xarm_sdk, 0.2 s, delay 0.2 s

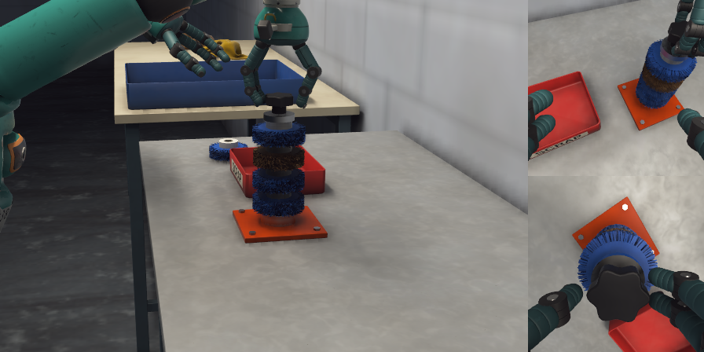R 595 -103 227, -1 -1 -100, -81 58 0, 54, tips 0 -37 145, 12 35 146, -12 35 147. L 511 63 261, 66 -39 -65, -51 -86 0, 104, tips 0 61 145, 12 -60 147, -12 -60 147. Base. Camera 222 -1274 464, 27 92 -29, 96 -28 0
right.set_servo_cartesian([594.7, -103.4, 227.4, 179.9, -0.8, -125.4])
right.set_gripper_position(366)
right.move_thumb(0.0, -36.5, 145.0)
right.move_index(11.5, 34.5, 146.1)
right.move_middle(-11.5, 35.2, 146.9)
left.set_servo_cartesian([511.2, 62.7, 260.8, 179.8, -49.6, -30.3])
left.set_gripper_position(698)
left.move_thumb(0.0, 61.0, 145.5)
left.move_index(11.5, -59.7, 146.9)
left.move_middle(-11.5, -59.7, 146.9)
base.move(0.0, 0.0, 0.0)

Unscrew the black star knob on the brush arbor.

right.set_servo_cartesian([594.8, -103.0, 226.4, 180.3, -0.8, -175.5])
right.move_thumb(0.0, -36.3, 144.7)
right.move_index(11.5, 34.3, 146.2)
right.move_middle(-11.5, 35.1, 147.0)
left.set_servo_cartesian([511.5, 62.8, 260.8, 179.8, -49.6, -30.3])
left.move_thumb(0.0, 61.3, 146.1)
left.move_index(11.5, -60.1, 146.8)
left.move_middle(-11.5, -60.1, 146.8)
